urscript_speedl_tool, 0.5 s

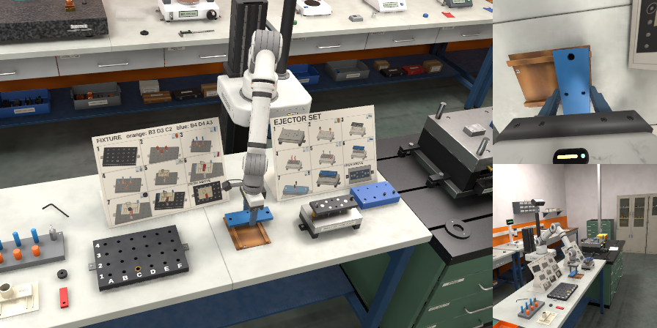R 100 1121 1116, 1 100 0, -31 0 95, 56. Base. Camera 1150, 5 63 78, 100 -8 0

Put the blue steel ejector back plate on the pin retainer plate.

speedl(in_tool([-0.082, -0.025, -0.165, 0.00, 0.00, 0.00]), a=5)
rq_move(149)
set_base([0.000, 0.000, 0.000])
